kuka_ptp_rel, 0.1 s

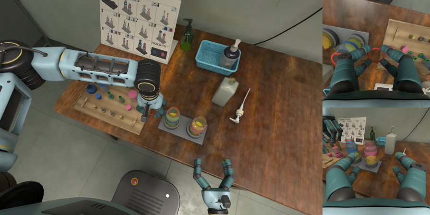R joints -64 11 2 135 -33 20 128, 324 -189 131, 94 33 -7, 33 -94 0, 81, tips 18 -49 131, 19 49 131, -19 49 131, -19 -49 131. L joints 89 32 -98 106 87 -82 -7, 430 79 144, 0 0 -100, -16 99 0, 19, tips 19 17 131, 19 -18 131, -19 -19 131, -19 18 131. Torso joints 679. Base. Camera 211 -41 711, 39 14 -91, 36 -93 1

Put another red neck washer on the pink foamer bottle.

R: PTP_REL {A1 -0.04, A2 -0.03, A3 0.02, A4 0.01, A5 0.01, A6 0.05, A7 -0.02}
L: PTP_REL {A1 0.51, A2 -3.81, A3 1.26, A4 -4.06, A5 1.11, A6 -1.23, A7 1.69}
L: GRIP(4.2)
